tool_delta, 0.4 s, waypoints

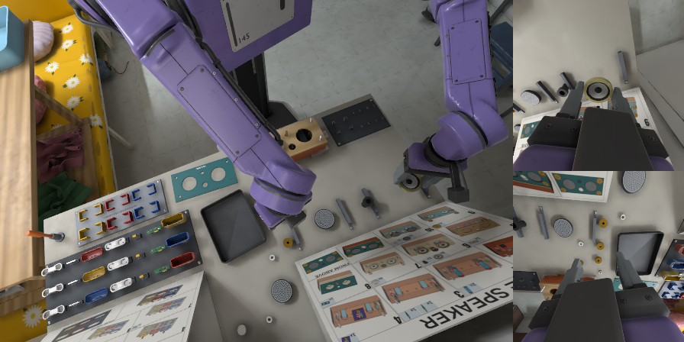R 0 543 111, 0 100 0, -82 0 -58, 63. L 307 603 198, -1 100 -7, 98 0 -18, 53. Base. Camera 685, -10 93 36, 99 11 0

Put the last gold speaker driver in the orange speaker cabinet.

R500500500500500500500 L558345444504500553490 B500500500
